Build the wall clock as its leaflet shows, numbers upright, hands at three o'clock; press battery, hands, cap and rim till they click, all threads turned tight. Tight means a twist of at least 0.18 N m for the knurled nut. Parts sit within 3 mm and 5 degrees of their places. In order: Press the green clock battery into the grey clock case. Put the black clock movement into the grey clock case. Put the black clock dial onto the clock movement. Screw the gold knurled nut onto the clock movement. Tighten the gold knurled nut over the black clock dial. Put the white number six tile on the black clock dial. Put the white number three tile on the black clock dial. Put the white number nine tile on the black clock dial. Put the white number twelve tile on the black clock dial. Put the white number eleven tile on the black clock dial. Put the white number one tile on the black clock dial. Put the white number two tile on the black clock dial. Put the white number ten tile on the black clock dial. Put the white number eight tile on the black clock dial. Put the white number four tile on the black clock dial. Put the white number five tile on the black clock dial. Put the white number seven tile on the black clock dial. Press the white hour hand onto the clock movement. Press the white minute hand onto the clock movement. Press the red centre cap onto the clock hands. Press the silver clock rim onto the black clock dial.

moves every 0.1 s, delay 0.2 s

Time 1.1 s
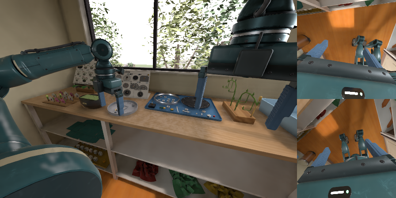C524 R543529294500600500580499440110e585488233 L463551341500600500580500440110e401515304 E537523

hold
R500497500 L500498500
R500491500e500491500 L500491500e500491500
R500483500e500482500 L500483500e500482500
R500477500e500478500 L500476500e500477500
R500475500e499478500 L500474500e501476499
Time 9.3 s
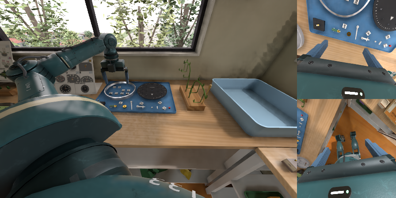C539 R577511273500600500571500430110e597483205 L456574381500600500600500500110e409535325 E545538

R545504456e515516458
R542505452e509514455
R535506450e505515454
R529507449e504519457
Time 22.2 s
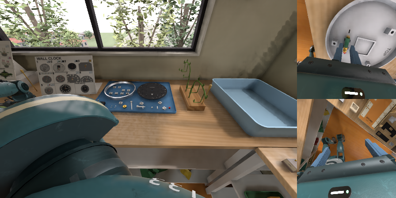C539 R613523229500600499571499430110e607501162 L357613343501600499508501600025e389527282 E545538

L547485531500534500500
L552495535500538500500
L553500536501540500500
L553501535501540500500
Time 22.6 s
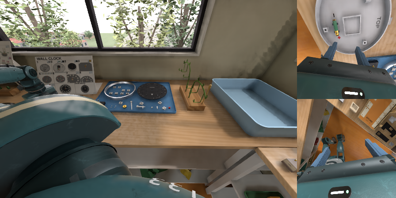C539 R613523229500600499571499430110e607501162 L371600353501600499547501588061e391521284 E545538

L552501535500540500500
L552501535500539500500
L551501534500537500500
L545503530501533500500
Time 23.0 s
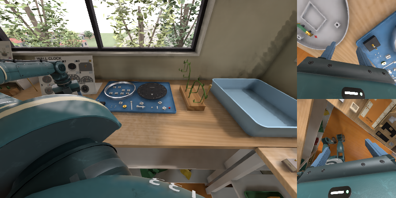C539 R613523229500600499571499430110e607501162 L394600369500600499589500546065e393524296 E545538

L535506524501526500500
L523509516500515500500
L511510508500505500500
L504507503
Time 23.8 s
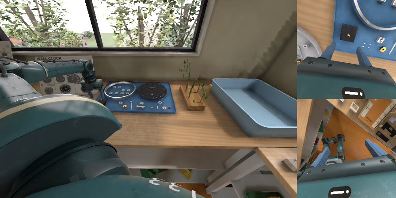C539 R613523229500600499571499430110e607501162 L416604384500600499600500494065e400530313 E545538

L500491500
L500482502
L501479511
L502485519
L502504517
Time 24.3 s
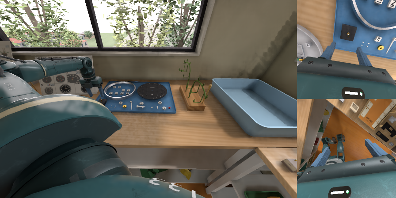C539 R613523229500600499571499430110e607501162 L416599385500600500600500494065e400530312 E545538

L501520509
L501521503
L500514501
L500508500
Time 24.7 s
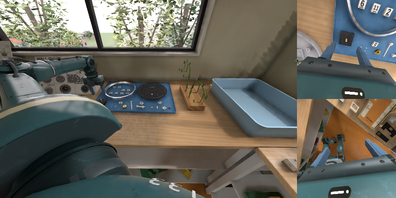C539 R613523229500600499571499430110e607501162 L417602390500600499600500494065e403533318 E545538

hold
hold
hold
hold
L500505500500499500500
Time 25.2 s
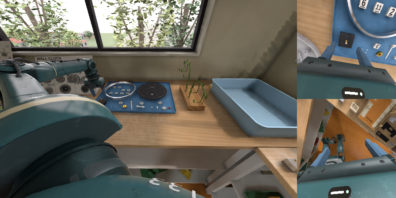C539 R613523229500600499571499430110e607501162 L417605391500600499600500494065e403533318 E545538

L500511500
L500517500
L500520500
L500520500
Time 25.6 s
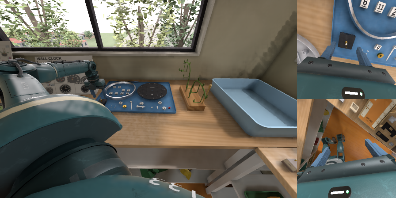C539 R613523229500600499571499430110e607501162 L417608391500600499600500495065e404533319 E545538

L500518500
L500513500
L500508500
L500504500
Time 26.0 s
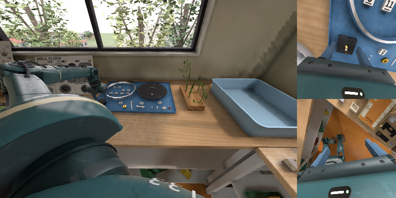C539 R613523229500600499571499430110e607501162 L417616390500600499600500495065e405535321 E545538

L500501500
hold
L500499500500500500478
hold
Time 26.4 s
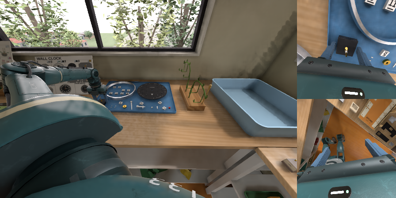C539 R613523229500600499571499430110e607501162 L417618390500600499600500495065e406535321 E545538

L500500500
hold
hold
hold
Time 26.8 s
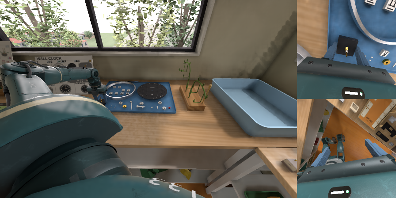C539 R613523229500600499571499430110e607501162 L417617390500600499600500495055e406535321 E545538

L500489500
L499476499
L493463496
L485457492e488493483
L470464484500501500500
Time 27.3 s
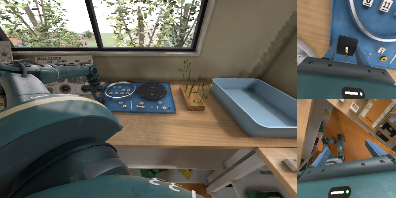C539 R613523229500600499571499430110e607501162 L417610390500600500600500495055e404534320 E545538

L457477477
L450489473
L448496473
L447499472500501500500
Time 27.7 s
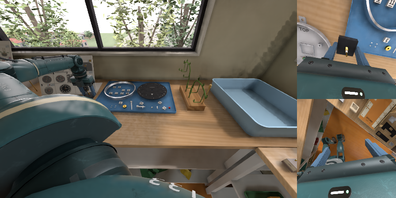C539 R613523229500600499571499430110e607501162 L402597382500600500600500494055e398529310 E545538

L447500472
L447501472
L448503473500500501500
L451511474
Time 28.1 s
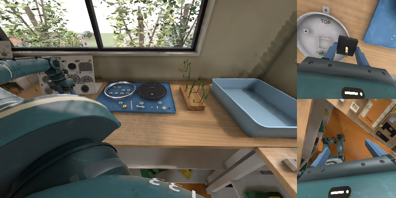C539 R613523229500600499571499430110e607501162 L379597370501600500600499493055e394526299 E545538

L457521477
L472530485
L486533493500501500500
L496527498
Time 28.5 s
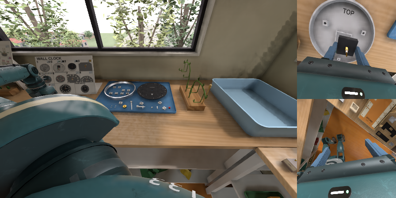C539 R613523229500600499571499430110e607501162 L360603359500600500600500493055e391529293 E545538

L499518500
L500509500
hold
hold
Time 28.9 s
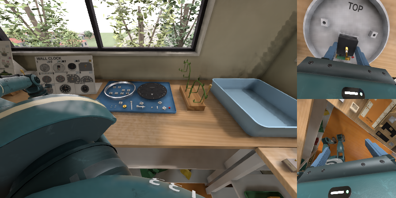C539 R613523229500600499571499430110e607501162 L358614358500600499600500492055e391535295 E545538

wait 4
L500501501
L500502501499500500500
L500503501
L500504500499500500500
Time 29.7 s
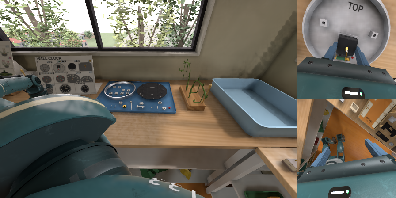C539 R613523229500600499571499430110e607501162 L358614359500600499600500492055e391535295 E545538

L500505500
L500506500
L500506500
L500505500
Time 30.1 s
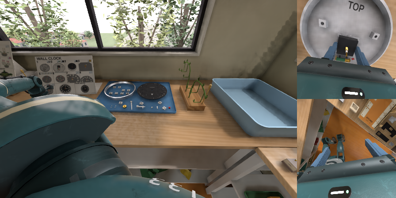C539 R613523229500600499571499430110e607501162 L358616359500600498600500492055e392536297 E545538

L500505500
L500500500
hold
hold
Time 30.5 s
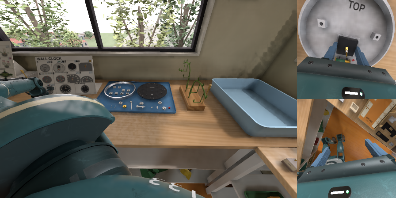C538 R613523229500600500571499430110e607501162 L357617359500600499600500492055e391537297 E545538

hold
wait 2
L500500500500500500510
L500500500500500500509
hold
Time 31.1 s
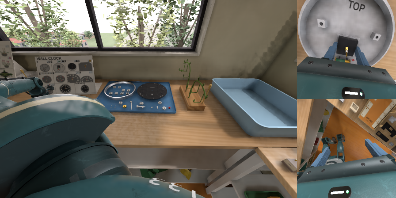C539 R613523229500600499571499430110e607501162 L358617359500600498600500492055e392537297 E545538

hold
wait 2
L500489500
L501476501500501500540
L502464501500504500540
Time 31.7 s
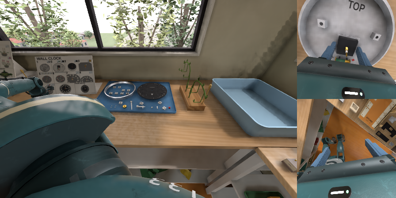C539 R613523229500600499571499430110e607501162 L358617359500600498600500492064e392537297 E545538

L506460502500507500540
L515470507501511500537
L524485511501513500500
L521498510500510500500
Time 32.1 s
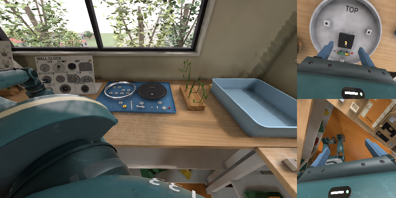C539 R613523229500600499571499430110e607501162 L359604359500600498599500487083e391531294 E545538

L514503506500507500500
L507503503
hold
hold
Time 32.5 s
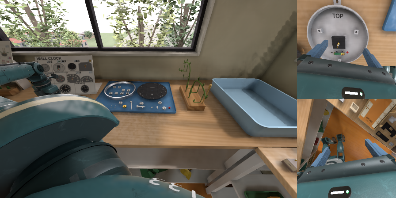C539 R613523229500600499571499430110e607501162 L367600363500600499596500472110e391528294 E545538

B500500497
B500502486
L501500500 B499503471
B499505457
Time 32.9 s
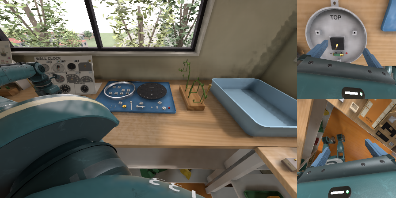C539 R613523229500600499571499430110e607501162 L367601363500600499596500471110e391529293 E545538

L500500500 B499506446
B499508436
B499508429
B499508428
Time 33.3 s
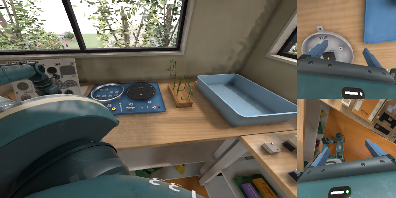C539 R613523229500600499571499430110e609501164 L367601363500600499596500471110e390529291 E545538

B500508428
B500508434
B499507441
B499505452
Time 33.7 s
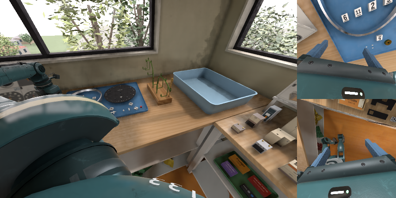C539 R613523229500600500571499430110e609501164 L367601363500600499596500471110e390529291 E545538

B499504464
B500502478
hold
hold
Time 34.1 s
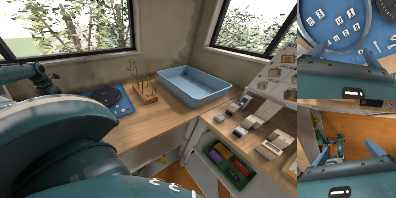C539 R613523229500600500571499430110e607501162 L367601363500600499596500471110e391529293 E545538

hold
hold
hold
L507498508500506500500
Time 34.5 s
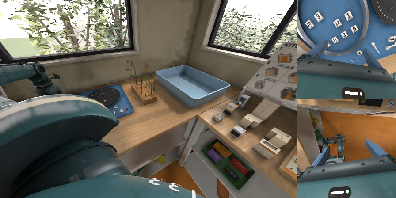C539 R613523229500600499571499430110e607501162 L367601363500600499596500471110e392529294 E545538

L515497516500513500500
L524498527500519500500
L531499535500524500500
L536501540500526500500
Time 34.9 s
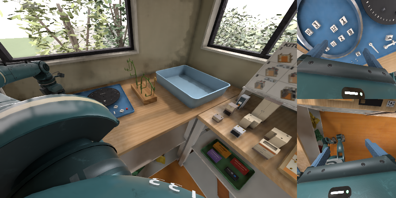C539 R613523229500600499571499430110e607501162 L372600368500600499591500459110e392529296 E545538

L538501543500528500500
L538503543500527501500
L535507538500525501500
L527516530501521500500
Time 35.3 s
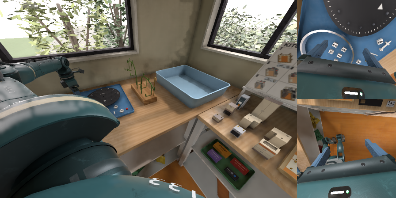C539 R613523229500600499571499430110e607501162 L387600386500600499568499427110e398533310 E545538

L516523519501515500500
L507522509500508500500
L502517503
L500508500
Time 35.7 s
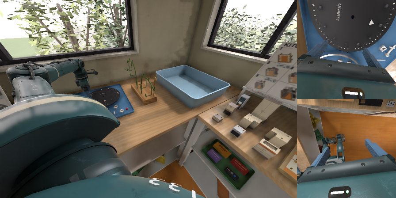C539 R613523229500600499571499430110e607501162 L397607397499600499545500411110e407538323 E545538

L500502500
hold
hold
hold
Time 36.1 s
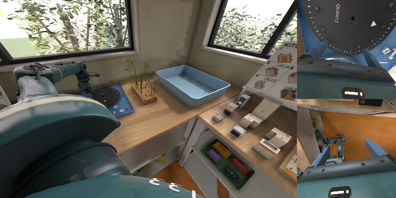C539 R613523229500600499571499430110e607501162 L397610397499600499545500410110e409539325 E545538

L500501499
L499503498
L498504498
L499505499
L500506500
L500506501
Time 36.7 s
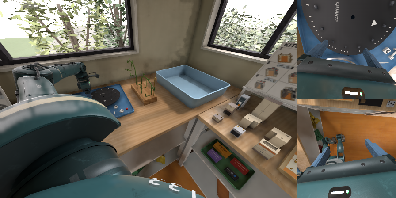C539 R613523229500600499571499430110e607501162 L397611397499600499545500410110e408539324 E545538

L500505500
L500505500
L500506500
L500506500
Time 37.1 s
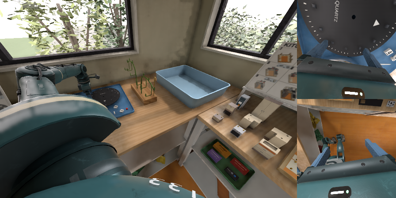C539 R613523229500600499571499430110e607501162 L397614397499600499544500410110e409539325 E545538

L500506500
L500505500
L500500500
hold
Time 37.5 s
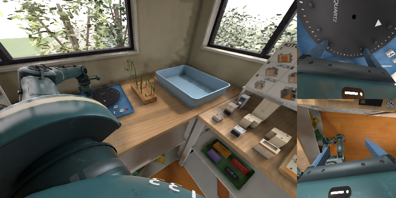C539 R613523229500600499571499430110e607501162 L397616397499600499544500410110e409540326 E545538

hold
hold
hold
hold
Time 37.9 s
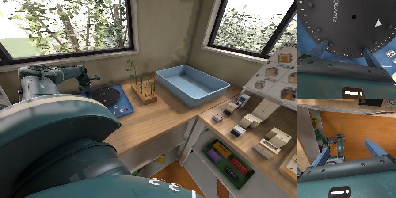C539 R613523229500600499571499430110e607501162 L397616397499600499544500410110e409540326 E545538

hold
L500500500500499500474
hold
hold
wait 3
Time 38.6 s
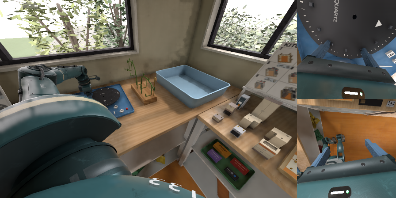C539 R613523229500600499571499430110e607501162 L397616397499600499545500411097e409540326 E545538

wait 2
L500489500
L500477500500499500500
L501467498501490499500
L503463495501479499500
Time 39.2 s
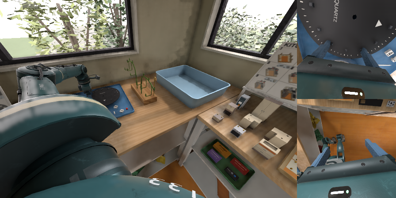C539 R613523229500600499571499430110e607501162 L397613397499600499545500411096e409539325 E545538

L506464488500470499500
L511468480500464499500
L515478471500459499500
L518489465500457499500
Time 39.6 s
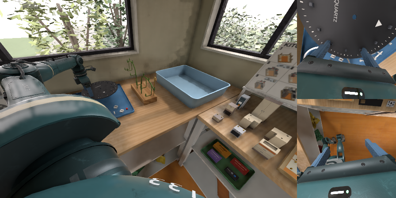C539 R613523229500600499571499430110e607501162 L399598393499600499573500432096e404536319 E545538

L520497463500455499500e483489467
L520500462500453498500
L520500463500453498500
L519500463499453499500
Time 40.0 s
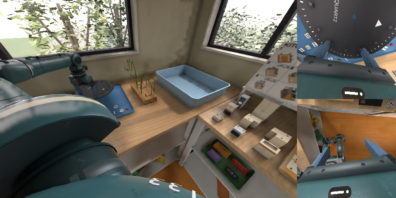C539 R613523229500600499571499430110e607501162 L406594378499600500600501492096e396529306 E545538

L518500466499455499500
L516501470500456499500e494492476
L513501475500459499500
L511501480500463499500
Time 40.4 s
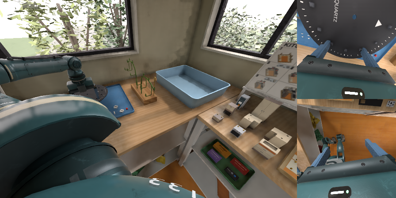C539 R613523229500600499571499430110e607501162 L414594363499600499582501557096e393524294 E545538

L508502485500473500500
L505503490500482500500
L503502495500491500500
hold
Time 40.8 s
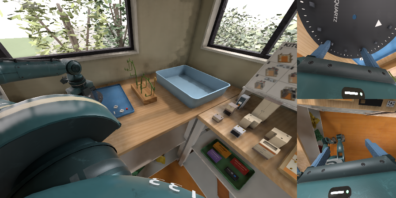C539 R613523229500600499571499430110e607501162 L418595355500600499546500589096e391521288 E545538

hold
hold
B500500501
B499500503
B497501506
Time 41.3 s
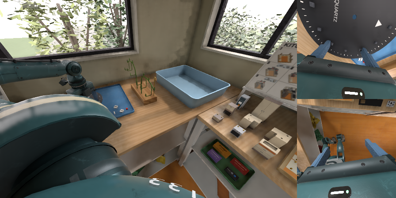C539 R613523229500600499571499430110e607501162 L419596354501600499541501591096e391520287 E545538

B496502510
B495502513
B494502514
B493502515
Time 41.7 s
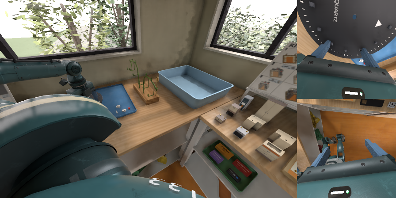C539 R613523229500600499571499430110e607501161 L419596355501600499541501591096e392520288 E545538

L500499500501500501500 B493502516
B493502516
L500499500 B494502515
B495502513
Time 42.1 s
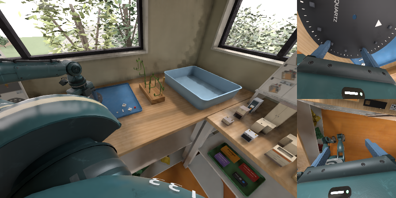C539 R613523229500600499571499430110e607501161 L419596355500600500541500591096e392520288 E545538

B496501510
B497501507
B498501504
hold
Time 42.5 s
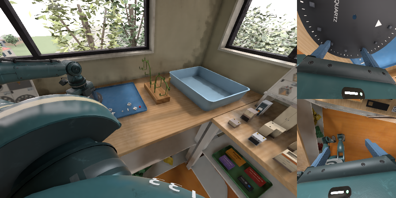C539 R613523229500600499571499430110e607501161 L419596354500600500541500591096e392520287 E545538

B500500501
hold
B499500502
B499500502
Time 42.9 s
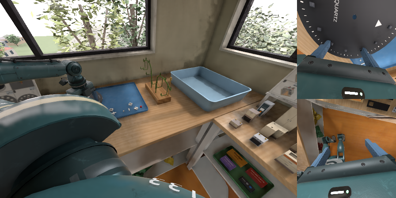C539 R613523229500600499571499430110e607501162 L419596354500600500541500591096e391520287 E545538

B498500503
B498501504
B498501504
B499501504
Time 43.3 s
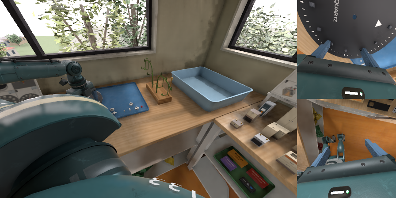C539 R613523229500600499571499430110e607501162 L419596354500600500541500591096e392520287 E545538

B498500505
B498501506
B497501506
B497501506
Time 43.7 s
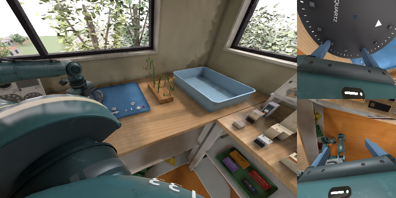C539 R613523229500600499571499430110e607501161 L419596354500600500541500591096e392520287 E545538

B497501507
B497501507
B497501508
B497501508
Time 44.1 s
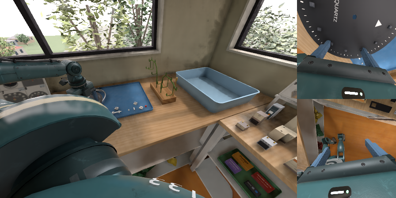C539 R613523229500600499571499430110e607501161 L419596355500600500541500591096e392520287 E545538

B497501508
B496501508
B496501509
B496501509
